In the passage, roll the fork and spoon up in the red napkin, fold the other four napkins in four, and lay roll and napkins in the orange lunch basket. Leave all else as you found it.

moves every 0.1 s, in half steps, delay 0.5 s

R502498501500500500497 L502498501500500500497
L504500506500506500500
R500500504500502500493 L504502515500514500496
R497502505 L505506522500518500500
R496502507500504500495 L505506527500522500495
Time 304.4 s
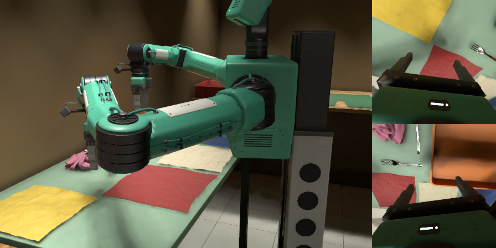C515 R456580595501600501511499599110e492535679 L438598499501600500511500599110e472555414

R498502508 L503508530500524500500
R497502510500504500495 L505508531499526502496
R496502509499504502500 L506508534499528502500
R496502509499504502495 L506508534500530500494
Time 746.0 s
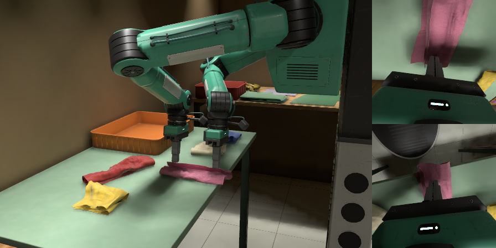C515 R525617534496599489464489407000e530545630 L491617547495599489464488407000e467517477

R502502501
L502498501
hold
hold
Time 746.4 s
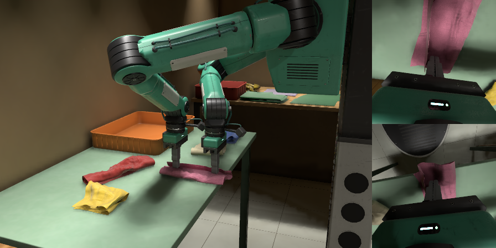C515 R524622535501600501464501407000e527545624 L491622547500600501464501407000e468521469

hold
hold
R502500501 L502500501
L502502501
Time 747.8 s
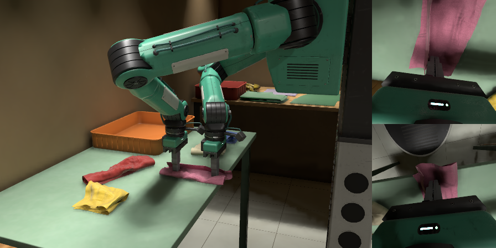C515 R524624535501600503464503407007e527546622 L491624547501600504464504407002e469523468

R506502510 L506502510
R505502512500500500507 L505502509500500500507
R505502512 L505502509
R505502509503500499507 L505502507500500500508
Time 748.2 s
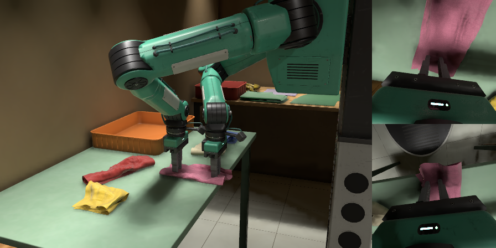C515 R525625537501600503464504407021e528546624 L492625549501600504464504407022e469524470

R504502506
R503502504 L504500502500500500497
hold
L504502502
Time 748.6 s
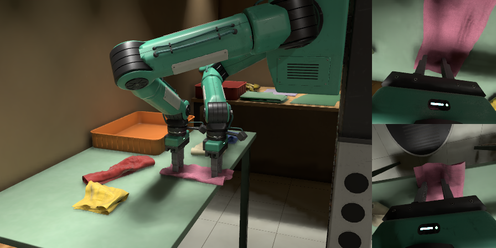C515 R526625539501600503464503407037e529546626 L493625551501600503464504407036e469524472

hold
L502502501
hold
L502502501502500501503
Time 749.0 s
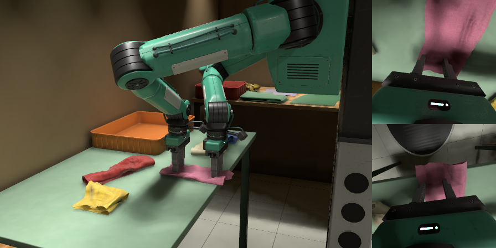C515 R526625540501600503464503407044e529546627 L493625552501600503464503407041e469525473

hold
hold
L501502498500500500497
hold
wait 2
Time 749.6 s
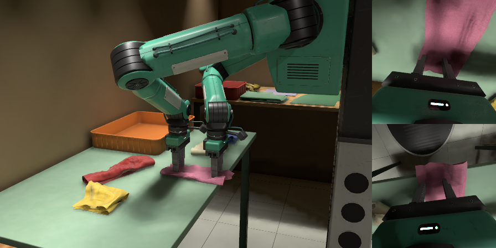C515 R526625540501600503464503407044e529546627 L494625552501600503464503407044e469525474

R501494503500500500500 L502494501
R501486503 L502488501
R502480501499500502500 L502480501500500500503
R503478499 L503476499
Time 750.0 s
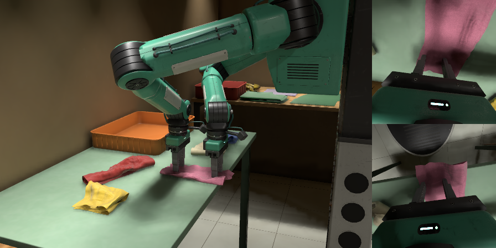C515 R526625540501600503464503407044e529546627 L493625552501600503464503407041e469525474

R502474501 L503476499
R503472504497500501500 L503474499498498499500
R503470517 L504472497497492501500
R505468531 L507470495499484502500
R508464546 L510466489501478503500
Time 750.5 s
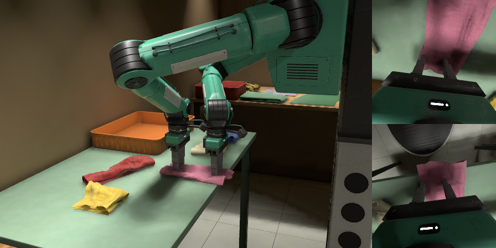C515 R526623540501600503464503407044e529545628 L493623552501600503464503407043e469523473

R509462558 L511464487502472505500
R509462567498500499500e523462571 L512466486502468505500
R510464574e529460577 L513468487502466505500
R509466576e534462575 L514472485503464504500
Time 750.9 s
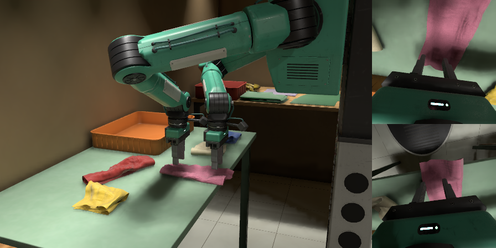C515 R526617541500600501464502407044e529542631 L493618552501600502465502406044e468520472

R509470576e538462572 L515476487503464504500
R508476571500500500500e541464567 L515482487504466504500
R507480563 L516486490504470504500
R506484561 L517490488504470504500
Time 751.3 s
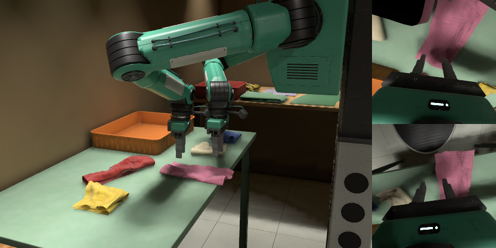C515 R528609553500600501464501407044e532536643 L495610549497600503485502401044e468518468

R507486562 L517494488504470504500
R507486563 L520494487506470505500
R504486564e549468549 L521494490505470507500
R504488564e552468548 L523494489507468508500
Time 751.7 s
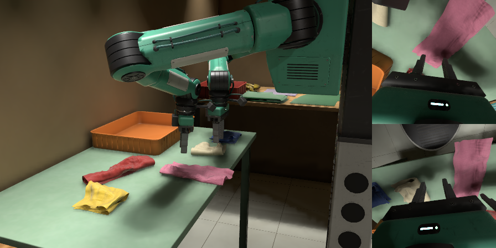C515 R530602569501600500464500407044e540528658 L498605546493600504512505401044e468519464

R506488565e556470545 L523494489508468506500
R506488565 L524496487509468504500
R503488566 L524496487509468504496
R502490563502500501500 L524496487510468507500e506520496
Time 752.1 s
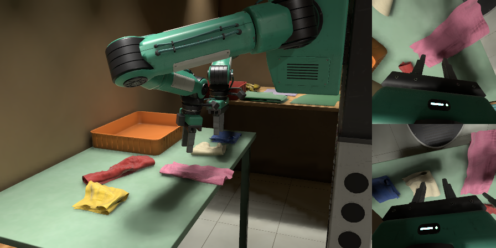C515 R531600581501600500464500407044e551523670 L501604544489599505531508405044e469522461

R503490562 L521496488510470507500
R504492560 L521496488511472505500
R503492557 L523496489509472504500
R503492553 L521496490509474504500
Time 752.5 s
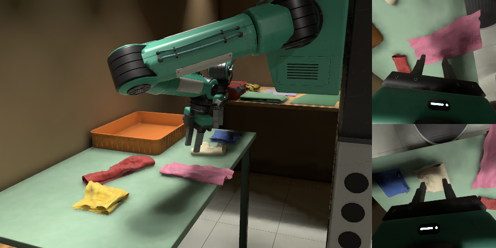C515 R532597597501600500464500407044e563516680 L506602541482598508554516418044e471526459

R503492548e541480516 L518496491509476504497
R501492543 L518498491509480504500
R502494537 L516498490509482504497
R503494530 L513498491508484502500
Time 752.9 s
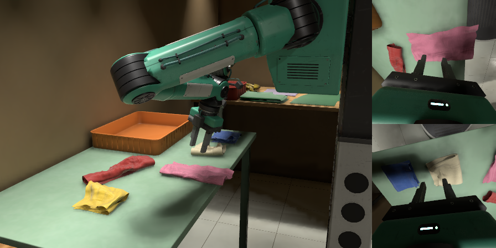C515 R532595610500600500464500407044e576512686 L510602539476597510570525433040e473531458

R501494525 L510496494506488501500
R502496514 L506498496502494501500
hold
hold
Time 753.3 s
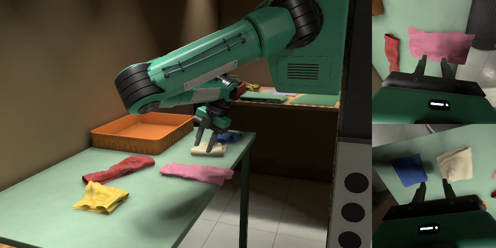C515 R533594620500600500464500407044e586508690 L514601537472595511580530448037e475537458

R501498498
L504500496502498501500
L518506491505498509500
L534512486506496514500
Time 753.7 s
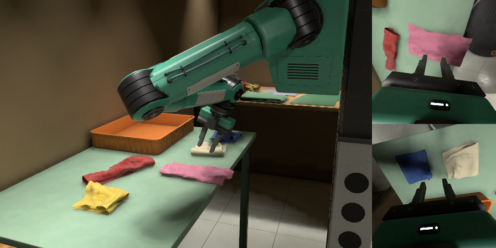C515 R533593627500600500464500407044e591507691 L516601536469594513584534458036e477540457

L547516481510494521500
L553518479511494523500
L554520477513494524500e530558530
L553520479514494525500e535560528
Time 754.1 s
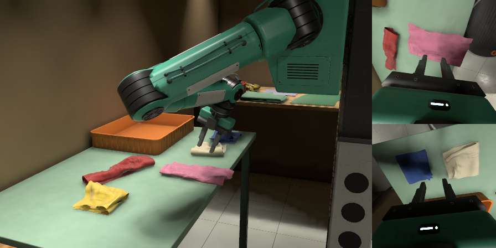C515 R533593627500600500464500407044e591507691 L516601536468594513584534458036e477541457

L547522481514496525500e548566515
L543528481512496526500e560572496
L535536484513498529500e575574470
L531542486512500530500e583570454
